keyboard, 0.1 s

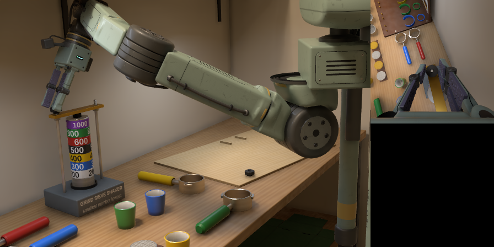R -329 226 1239, -38 88 -28, -58 0 81, 30. Base. Camera 509, -1 23 97, 100 5 0

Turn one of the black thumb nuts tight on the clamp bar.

> e7 x13
